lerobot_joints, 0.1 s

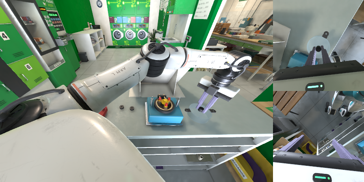R joints -27 125 50 99 -56 100 -145, 397 -333 1138, 0 0 -100, 0 100 0, 128. L joints 101 3 -108 45 -70 86 31, 602 68 944, 0 0 -100, -14 -99 0, 23. Torso joints 343. Base. Head 48 39. Camera 128 64 1324, 52 58 -63, 74 -67 0
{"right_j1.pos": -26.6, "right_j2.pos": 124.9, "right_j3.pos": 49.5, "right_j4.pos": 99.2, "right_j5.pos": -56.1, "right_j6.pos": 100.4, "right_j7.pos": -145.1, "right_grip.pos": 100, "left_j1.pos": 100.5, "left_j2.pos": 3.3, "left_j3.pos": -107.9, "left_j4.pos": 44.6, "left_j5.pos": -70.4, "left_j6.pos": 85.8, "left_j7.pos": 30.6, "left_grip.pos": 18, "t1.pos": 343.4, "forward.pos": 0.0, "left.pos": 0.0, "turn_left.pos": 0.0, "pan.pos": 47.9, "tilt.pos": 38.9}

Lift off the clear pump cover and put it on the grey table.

{"right_j1.pos": -26.6, "right_j2.pos": 124.9, "right_j3.pos": 49.5, "right_j4.pos": 99.2, "right_j5.pos": -56.1, "right_j6.pos": 100.4, "right_j7.pos": -145.1, "right_grip.pos": 100, "left_j1.pos": 98.5, "left_j2.pos": 3.5, "left_j3.pos": -108.5, "left_j4.pos": 45.0, "left_j5.pos": -71.4, "left_j6.pos": 83.4, "left_j7.pos": 30.9, "left_grip.pos": 11, "t1.pos": 343.5, "forward.pos": 0.0, "left.pos": -0.1, "turn_left.pos": 0.0, "pan.pos": 47.9, "tilt.pos": 38.9}
